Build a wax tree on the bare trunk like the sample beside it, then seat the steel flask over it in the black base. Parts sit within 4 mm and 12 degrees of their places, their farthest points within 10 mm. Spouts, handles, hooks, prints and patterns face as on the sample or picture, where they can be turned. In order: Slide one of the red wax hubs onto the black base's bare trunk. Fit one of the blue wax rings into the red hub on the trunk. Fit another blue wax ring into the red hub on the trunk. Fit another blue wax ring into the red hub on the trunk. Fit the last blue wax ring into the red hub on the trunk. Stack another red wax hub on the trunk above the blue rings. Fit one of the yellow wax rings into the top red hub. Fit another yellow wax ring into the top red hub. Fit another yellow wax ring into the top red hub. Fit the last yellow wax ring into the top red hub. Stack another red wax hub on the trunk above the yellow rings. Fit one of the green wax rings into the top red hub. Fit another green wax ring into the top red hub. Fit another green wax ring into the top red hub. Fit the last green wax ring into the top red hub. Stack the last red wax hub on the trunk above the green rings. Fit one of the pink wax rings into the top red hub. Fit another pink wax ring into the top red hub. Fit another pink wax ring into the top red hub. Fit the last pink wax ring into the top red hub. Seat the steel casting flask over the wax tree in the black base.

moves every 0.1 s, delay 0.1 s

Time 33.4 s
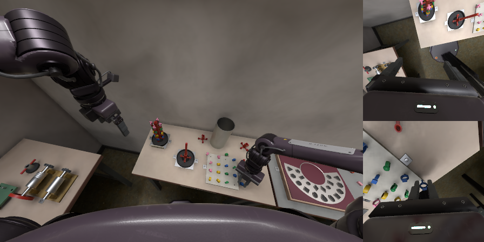C552 R579679287493595470569483430021e624566266 L438596316500600500587500451110e388512261

R472461517501498498500
R464468524501496498500
R460476528501495499500e477496541
R458483530500495500500e469488548
R458488531500494500500e461481551
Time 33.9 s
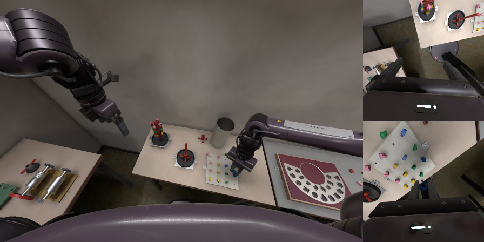C552 R561662299497596472573483434021e615561283 L438596316500600500587500451110e388512262

R458493532500493500500e455482549
R458497533500492500500
R458501532500491501500
R457505532499490501500
R457508531499489501500
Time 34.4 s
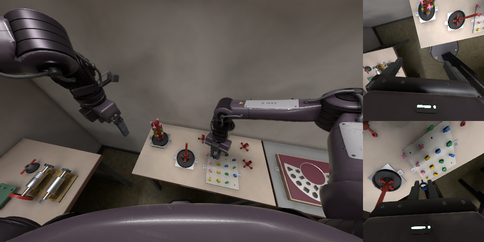C552 R536661320502596471583482448021e589558305 L438596316500600500587500451110e388512261

R457511529499489501500
R457515526499487501500
R458518521500485501500
R462521513500484501500
R469523505500484500500
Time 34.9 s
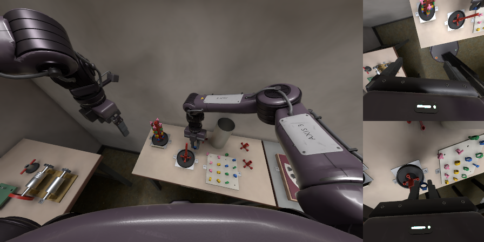C552 R515668332508595470593483469021e555565311 L438596316500600500587500451110e388512261

R482518499501488500500
R493512496501492501500
R500506496
hold
hold
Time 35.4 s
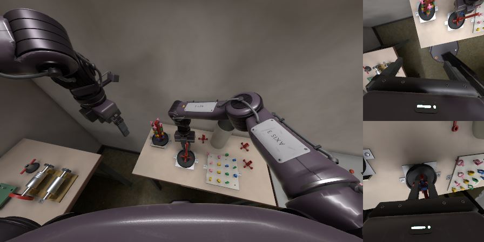C552 R507676332512595471597483484021e546569310 L438596316500600500587500451110e389512261

hold
hold
hold
hold
R503499498
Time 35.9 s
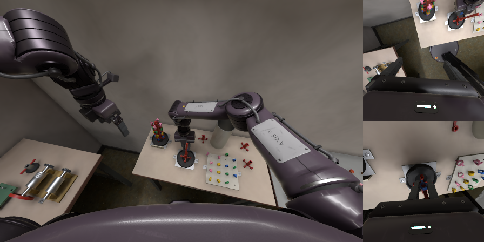C552 R507676332512595471597483484021e546569310 L438596316500600500587500452110e389512261

hold
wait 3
R501499499
hold
hold
R501503498501499499500
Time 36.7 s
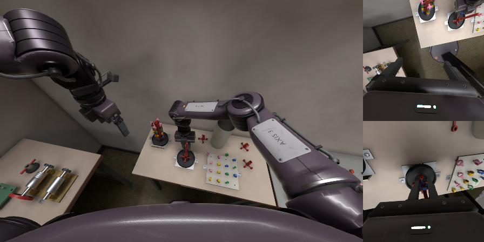C552 R508676332512595471597483484021e547569310 L438596316500600500587500451110e389512261

R502507497501498499500
R502508497
R501507498500499500500
R501507498
R501505498
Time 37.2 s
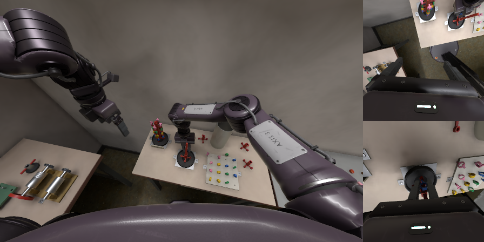C552 R508680331514595472597482486021e544572309 L438596316500600500587500451110e388512261

R501503499
hold
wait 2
R502499498500500500512
hold
hold
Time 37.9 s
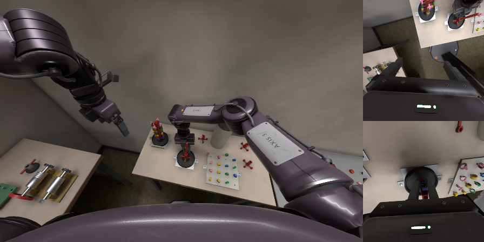C552 R508681331514595472597482486021e544572309 L438596316500600500587500451110e389512261

hold
hold
hold
hold
hold
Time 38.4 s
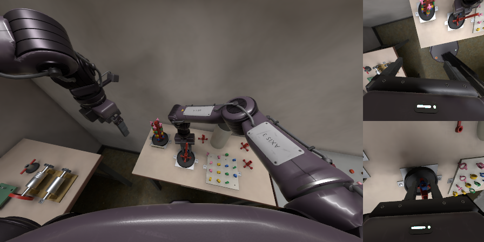C552 R508681331514595472597482486033e544572309 L438596316500600500587500451110e389512261

R501496500501502500500
R501493502501505500500
R502488504500512501500
R503484504500520502500
R506480504501526502500e530492504
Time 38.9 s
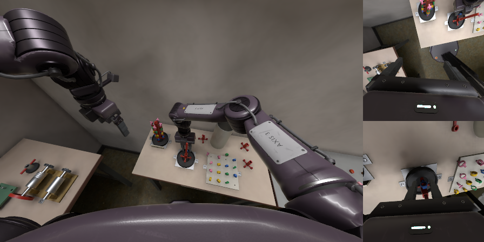C552 R508677333509595471595483473033e550571310 L438596316500600500587500451110e389512261

R509477504501531502496e537490503
R512475501501533502500
R515475497501532501500
R520477492501532501500
R524479489502533501500
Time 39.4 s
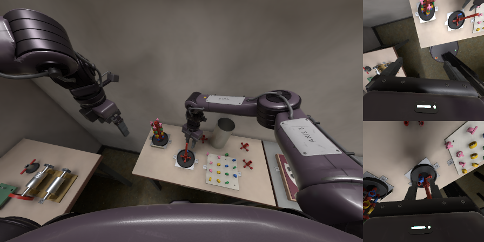C552 R515664333488596475559487420029e577567308 L438596316500600500587500451110e388512261

R529483486502533502500
R534488483501532502500
R538495482501532502500
R540501482502532501500
R542506484502532501500
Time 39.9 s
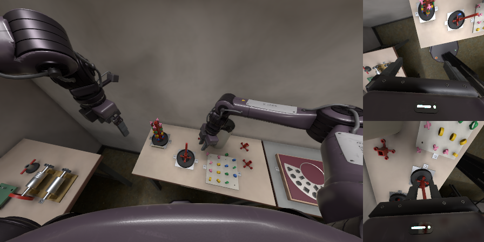C552 R534659325474596491501491400029e608568290 L438596316500600500587500451110e388512261

R543510486502533501500e537497456
R545514488502533501500
R544516492502532501500
R544518494501532500500
R543518496501532499500
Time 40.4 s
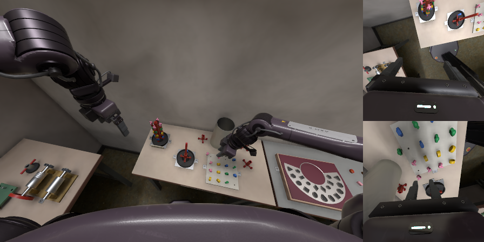C552 R558667321474596512442494419029e624567266 L438596316500600500587500451110e388512262

R541517498501532498500
R538516499501532498500
R532516499501532498500
R526516499500532497500
R517516500500531497500
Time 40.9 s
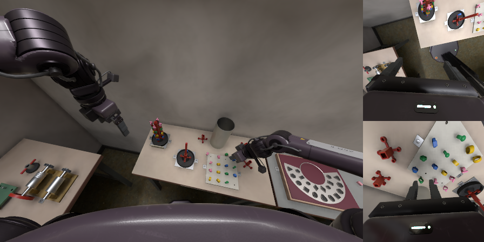C552 R576675320487596524408497462029e627567257 L438596316500600500587500451110e388512262

R510514500500528498500
R505510499500520499500
R501506499500512499500
R499503499500506499500
hold
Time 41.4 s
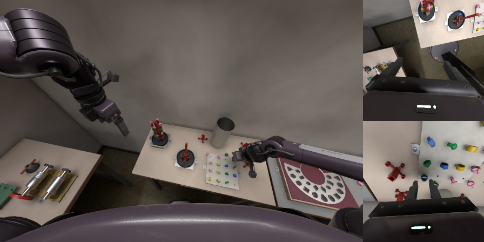C552 R580681320500597526400500500029e626570260 L438596316500600500587500451110e388512261

hold
hold
hold
hold
R499499500
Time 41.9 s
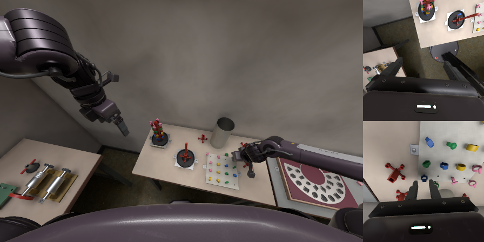C552 R580682320500597526400500501029e626570260 L438596316500600500587500451110e388512262

hold
hold
R499499499
hold
hold
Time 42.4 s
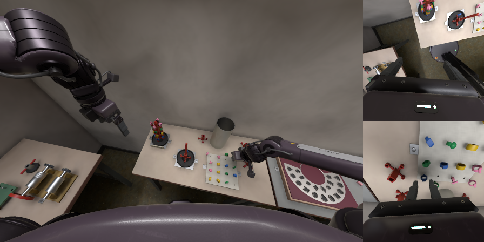C552 R580682321500597526400500500029e625570260 L438596316500600500587500451110e388512262

hold
hold
hold
hold
hold
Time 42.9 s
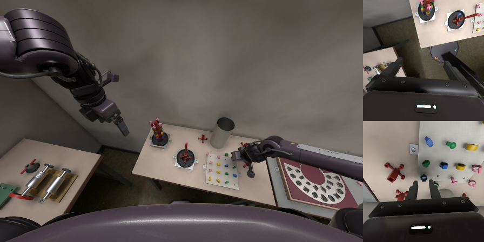C552 R580682321500597526400500500029e625570260 L438596316500600500587500451110e388512262

hold
hold
R499503498500501500500e498501505
R499508498500502501500e497502507
R499512498500503501500
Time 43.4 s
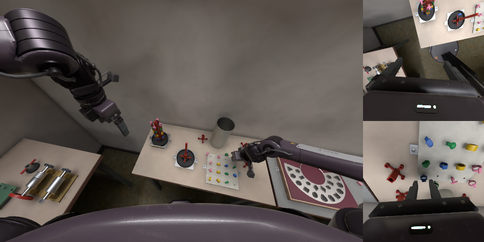C552 R580683320500597526400500502029e625570261 L438596316500600500587500451110e388512262

R499514498
R499514498
R499510499
R500505498
R499501499
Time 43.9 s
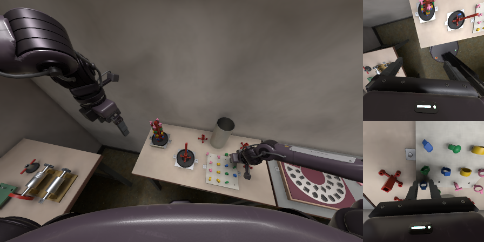C552 R580689320500597526400499504029e624573263 L438596316500600500587500451110e388512261

hold
R500499499500500500492
R500499499
hold
hold
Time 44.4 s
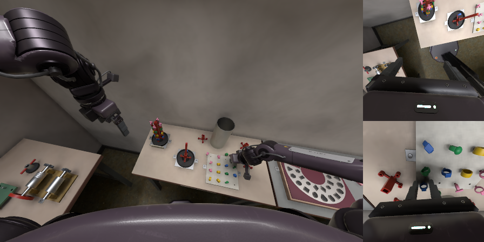C552 R580690320500597526400499504022e624573263 L438596316500600500587500451110e388512261

hold
hold
R499493500500501499500
R499486500501500499500
R497482500501498499500
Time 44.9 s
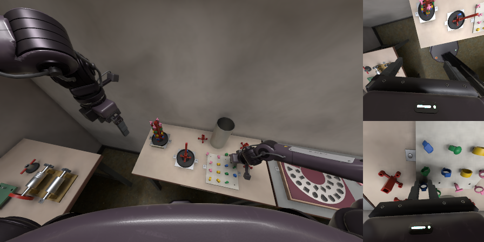C552 R579687320501596526400500504021e624572262 L438596316500600500587500451110e388512261

R494480499500495500500
R483478499501488500500
R470479499502481500500
R458484499501474500500
R449489500501469500500e490504523
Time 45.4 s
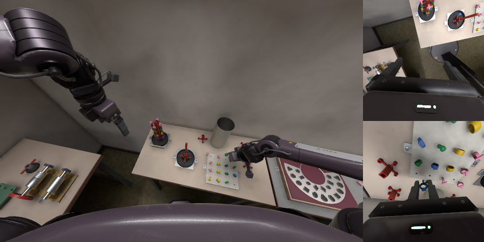C552 R570677320495596528402500481021e624570263 L438596316500600500587500451110e388512262

R445494501500468500500
R444497501500467500500
R445499501499467500500
R446500502499468499500
R446500502499468499500e466509540
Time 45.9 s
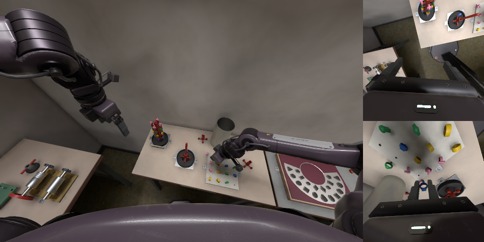C552 R537675321480596518436500423021e613576281 L438596316500600500587500451110e388512261

R448500502499469499500e463505539
R455500503500473499500
R463501502500478500500
R475502501500486500500
R486502501500493500500
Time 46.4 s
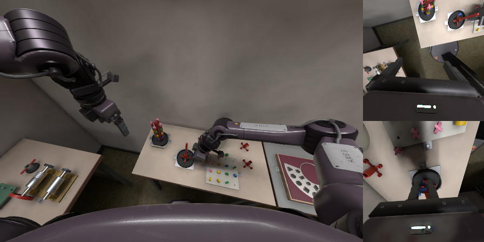C552 R515676322475597506476500403021e597579296 L438596316500600500587500451110e388512261

R494501500500497500500
hold
hold
hold
hold
R501500499
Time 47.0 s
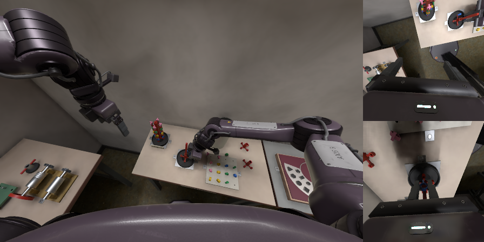C552 R513677323475597505480500402021e595579297 L438596316500600500587500451110e388512261

R502500499
hold
hold
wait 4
R501503498499499502500
R501506498498499504500
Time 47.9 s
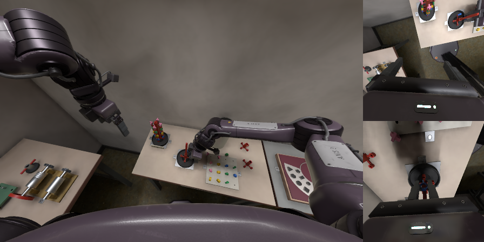C552 R513677323475597505480500402021e595579296 L438596316500600500587500451110e388512261

R501508498498499503500
R500507498
R500506499
R500505499
R500503499
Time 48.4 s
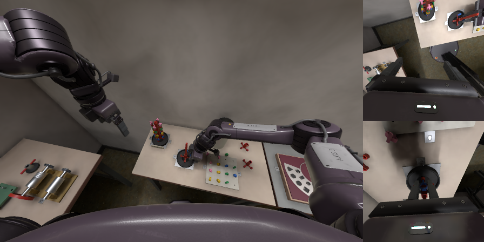C552 R513681323472596502481497402021e595581296 L438596316500600500587500451110e388512261

hold
hold
hold
R501500499500500500512
hold
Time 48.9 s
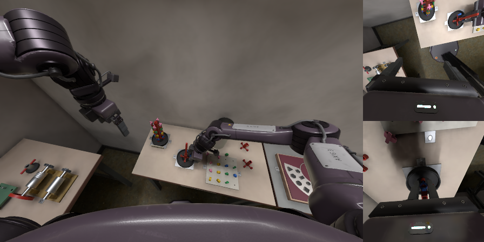C552 R513682323472596502481497402021e595582296 L438596316500600500587500451110e388512261

R500499499
R500499499
hold
hold
R502496499500501500500
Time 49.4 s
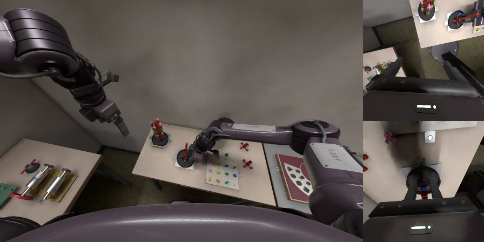C552 R513682322472596502481497402033e595582296 L438596316500600500587500451110e388512261

R505493498500503500500
R510490497501509500500
R517489494501515500500e518494489
R527492490500522500500e525494482
R538496487500528500496e530495474
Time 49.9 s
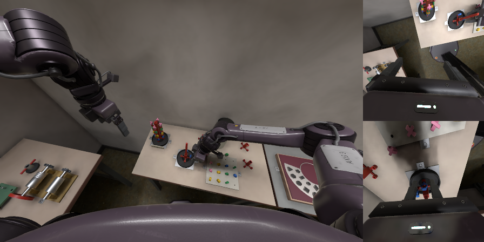C552 R523677320474596511454497411033e603579290 L438596316500600500587500451110e388512261

R545500485500531499500
R550502484500532498500
R551501484500532499500
R552501486499532499500
R550501489499532499500
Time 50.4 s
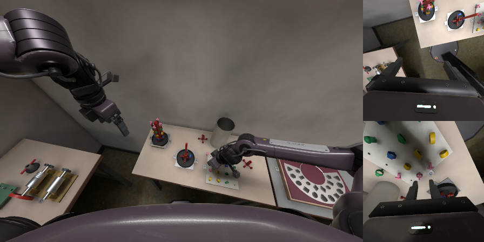C552 R547678313485596522414498449029e620575271 L438596316500600500587500451110e388512262

R546502492500531499500
R538505496500528499500
R528507499500525499500
R517508500500518499500e500499502
R508507500500511499500
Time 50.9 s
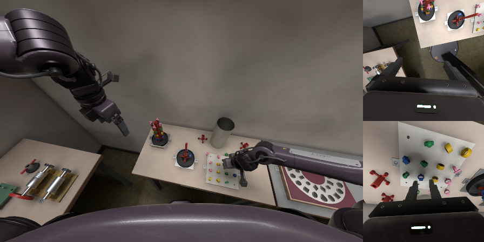C552 R566681311498597525400499496029e624572262 L438596316500600500587500451110e388512262

R502503500501505500500
hold
R499499498500500500500
hold
hold
